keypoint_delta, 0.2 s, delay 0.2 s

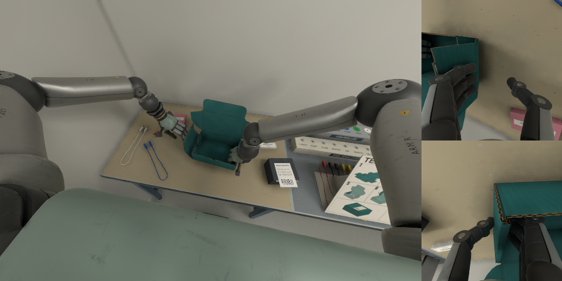R 146 666 332, 3 95 31, -97 -4 23, 3, tips 0 -2 143, 23 20 145, 0 19 146, -23 18 146. L -164 609 433, 40 91 -11, -87 41 26, 56, tips 0 38 145, 23 -36 147, 0 -36 147, -23 -36 146. Base. Head 11 56. Camera 701, 0 83 56, 100 0 0

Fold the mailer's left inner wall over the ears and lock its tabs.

R501500500495500502504501500t500525483i500487496m500484495r500485495 L597482471468500509467524510t500500501m500500499r500500500 B500500500
